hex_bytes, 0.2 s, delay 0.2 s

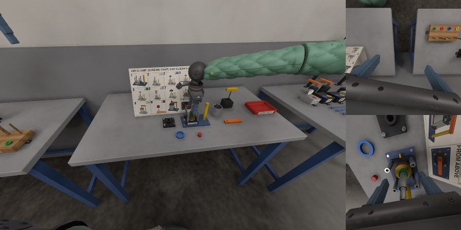R 115 401 533, 0 100 0, -13 0 99, 74. L -598 59 465, 0 100 0, -99 0 10, 110. Base. Camera 508, 0 65 76, 100 0 0

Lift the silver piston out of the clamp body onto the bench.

800800800800800800538800800800800800800000800800800
